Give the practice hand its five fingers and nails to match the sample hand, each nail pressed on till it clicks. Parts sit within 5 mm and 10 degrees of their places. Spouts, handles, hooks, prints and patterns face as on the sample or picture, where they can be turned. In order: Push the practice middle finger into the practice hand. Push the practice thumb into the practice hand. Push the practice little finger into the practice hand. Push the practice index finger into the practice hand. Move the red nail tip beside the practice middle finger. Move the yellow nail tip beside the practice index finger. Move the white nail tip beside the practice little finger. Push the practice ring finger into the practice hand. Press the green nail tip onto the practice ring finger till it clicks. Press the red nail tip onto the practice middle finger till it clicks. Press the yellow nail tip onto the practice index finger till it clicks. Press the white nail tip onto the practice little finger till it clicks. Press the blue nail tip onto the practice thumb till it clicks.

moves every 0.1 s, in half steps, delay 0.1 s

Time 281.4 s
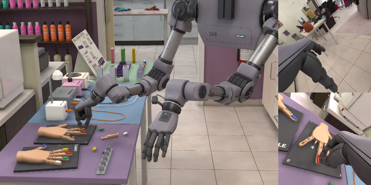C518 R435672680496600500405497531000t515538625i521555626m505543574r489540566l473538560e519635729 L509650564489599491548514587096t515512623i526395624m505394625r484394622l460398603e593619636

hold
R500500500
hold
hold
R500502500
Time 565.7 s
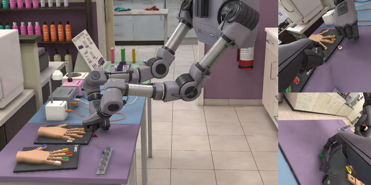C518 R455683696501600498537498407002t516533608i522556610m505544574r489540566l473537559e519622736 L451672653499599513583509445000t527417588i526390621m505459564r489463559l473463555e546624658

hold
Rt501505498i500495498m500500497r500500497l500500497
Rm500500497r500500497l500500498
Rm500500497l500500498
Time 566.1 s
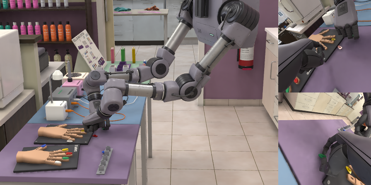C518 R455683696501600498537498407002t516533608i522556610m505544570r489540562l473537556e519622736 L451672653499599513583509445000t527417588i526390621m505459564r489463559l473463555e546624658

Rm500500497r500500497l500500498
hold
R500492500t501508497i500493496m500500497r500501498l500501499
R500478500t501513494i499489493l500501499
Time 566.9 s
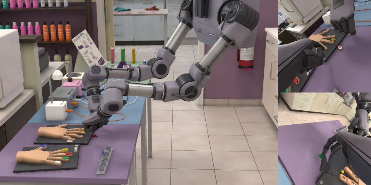C518 R452675693501600498528498404002t515533609i522556610m505545564r488542557l473539552e519622734 L451672653499599513583509445000t527417588i526390621m505459564r489463559l473463555e546624658

R434492443498556501500t502512494i499488493l500501499
R428498439498562501500i499489493
R428500439499562503500t502512495
R430500438499562503500t502511495i499490494
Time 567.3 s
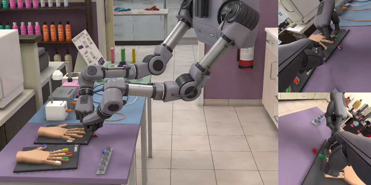C518 R437674681500600498484498401002t515533609i522555610m505545563r488543556l472540551e513615728 L451672653499599513583509445000t527417588i526390621m505459564r489463559l473463555e546624658

R441502447497552503500
R457506463499538504500
R477508480499522504500
R491506492
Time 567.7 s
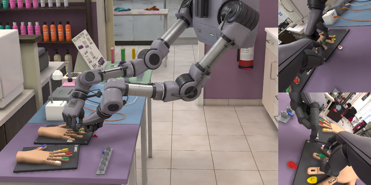C518 R427675672498600497456496410002t515533609i522555610m505545563r488543556l472540551e509608723 L451672653499599513583509445000t527417588i526390621m505459564r489463559l473463555e546624658

hold
Rt501510495i499491494
hold
R505502496499500498500 L494500506
R513504494497498497500t502510495 L484500516
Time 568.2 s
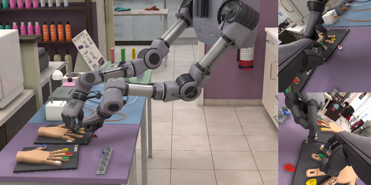C518 R427675672497600496456496410002t515533609i522555610m505545563r488543556l472540551e510608723 L451672653499599513583509445000t527417588i526390621m505459564r489463559l473463555e546623658

R515508493 L474500523500502500500
R511512494 L472502526
R503508497 L477506520
R502504499 L483508512
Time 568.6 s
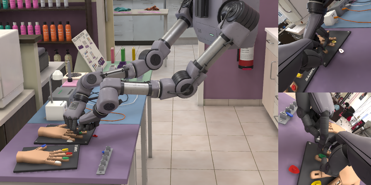C518 R430677671499600495457495410002t515533609i522556610m505545563r488543556l472540551e511609722 L446673658499599513582508444000t527417588i526390621m505459564r489463559l473463555e541619659

L489506506
L497504503
hold
hold
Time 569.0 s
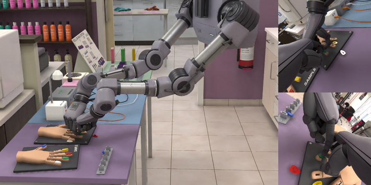C518 R430678671499600495457495410002t515533609i522556610m505545563r488543556l472540551e511609722 L444674659499599513582508444000t527417588i526390621m505459564r489463559l473463555e540618659

hold
R500502500497500499500 L498502501
L496506501
R498502501 L496506501
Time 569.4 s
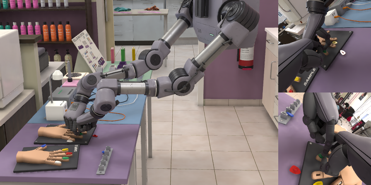C518 R430678670499600494457494410002t515533609i522555610m505545563r488543556l472540551e511609723 L444674659499599513582509444000t527417588i526390621m505459564r489463559l473463555e539618659

R498504501 L498504501
hold
Rt502511495i499490494
hold
hold
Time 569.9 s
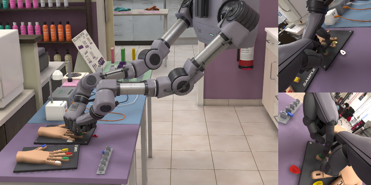C518 R429678671499600494457494410002t515533609i522555610m505545563r488543556l472540551e510609723 L444675659499599514582509444000t527417588i526390621m505459564r489463559l473463555e539618659

L499502498500498500500
L497502499
L497504499
hold
L500502500
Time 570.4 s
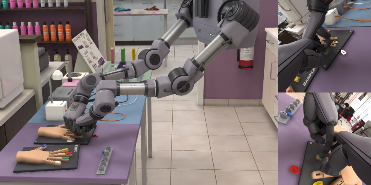C518 R429678671499600494457494410002t515533609i522555610m505545563r488543556l472540551e510609723 L443675659499599514583509445000t527417588i526390621m505459564r489463559l473463555e539618659

hold
hold
R502502499 L502502499
L502504499499500498500
R502504499
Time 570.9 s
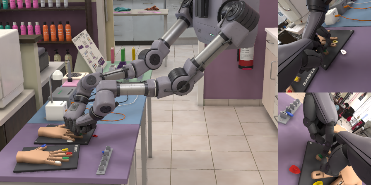C518 R429678671499600494457494410002t515533609i522555610m505545563r488543556l472540551e510609723 L443676659499599514583509445000t527417588i526390621m505459564r489463559l473463555e539618659

L500502500497500497500
R503504501 L502504499
hold
R504504501 L504504501499500498500
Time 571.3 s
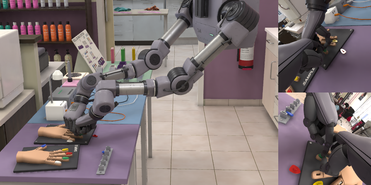C518 R429678671499600494457494410002t515533609i522555610m505545563r488543556l472540551e510609723 L443676659500599512583507445000t527417588i526390621m505459564r489463559l473463555e538617659

hold
Rt502512494
hold
hold
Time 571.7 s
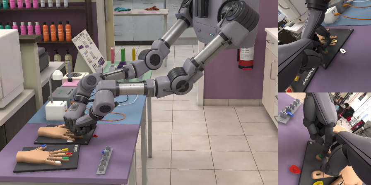C518 R430678671499600494457494410002t515533609i522556610m505545563r488543556l472540551e511609723 L444676659500599512583507445000t527417588i527389621m505459564r489463559l473463555e538617659

L502500499
L500498500
hold
L499500503
L499504503
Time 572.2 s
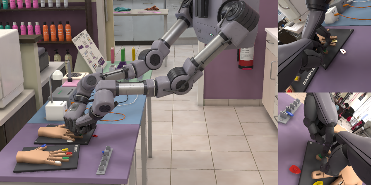C518 R430678671499600494456494410002t515533608i522556610m505545563r488543556l472540551e511609723 L443676659501599512583506444000t527417588i526390621m505459564r489463559l473463555e538617659

L500506500
hold
hold
hold
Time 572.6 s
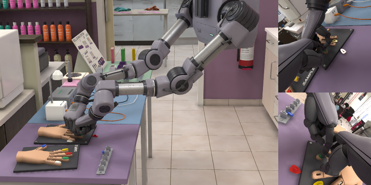C518 R430678671499600494456494410002t515533608i522556610m505545563r488543556l472540551e511609723 L443676659500599513583507444000t527417588i526390621m505459564r489463559l473463555e538617659

R504506501 L503504501
L503506501497500497500
R504508501t503512494i499489493
L504506501499500496500
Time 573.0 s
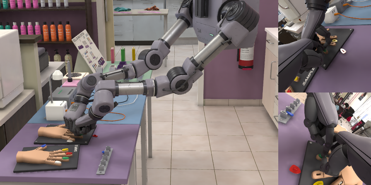C518 R429679671499600494457494410002t515533608i522556610m505545563r488543556l472540551e511609723 L443676659501599512583506444000t527417588i526390621m505459564r489463559l473463555e538616659

R506508500t503513494i499488493 L504508501498500494500
R506510500 L504508501
Rt503514494 L504506501497500497500
hold
